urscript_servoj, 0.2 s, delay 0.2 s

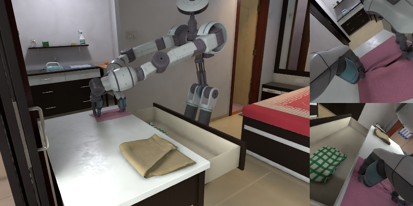R joints 83 34 -93 81 106 -49 -53, 700 -33 879, 0 0 -100, 3 100 0, 1, tips 21 50 152, 30 69 153, 6 73 154. L joints 81 -5 -39 12 73 -74 -88, 872 -41 880, 0 -1 -100, 2 100 0, 0, tips 22 -49 152, 29 -68 154, 6 -71 154. Torso joints 547. Base. Camera 1290 1363 1394, -51 -81 -30, -84 54 -3
servoj([1.4503, 0.5901, -1.6145, 1.4152, 1.8535, -0.8545, -0.9336]) # right
rq_move(252) # right
set_thumb([0.021, 0.050, 0.152]) # right
set_index([0.030, 0.069, 0.153]) # right
set_middle([0.006, 0.073, 0.154]) # right
servoj([1.4079, -0.0836, -0.6822, 0.2174, 1.2771, -1.2957, -1.5325]) # left
rq_move(255) # left
set_thumb([0.022, -0.049, 0.152]) # left
set_index([0.029, -0.068, 0.154]) # left
set_middle([0.006, -0.071, 0.154]) # left
set_torso([0.547])
set_base([0.000, 0.000, 0.0000])

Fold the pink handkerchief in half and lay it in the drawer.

servoj([1.4507, 0.5903, -1.6153, 1.4145, 1.8513, -0.8555, -0.9344]) # right
rq_move(255) # right
set_thumb([0.025, 0.079, 0.139]) # right
set_index([0.029, 0.050, 0.146]) # right
set_middle([0.006, 0.062, 0.150]) # right
servoj([1.4267, -0.0977, -0.6786, 0.1714, 1.2791, -1.2883, -1.5563]) # left
set_thumb([0.025, -0.077, 0.141]) # left
set_index([0.029, -0.051, 0.146]) # left
set_middle([0.007, -0.060, 0.150]) # left
set_torso([0.546])
set_base([0.000, 0.000, 0.0001])
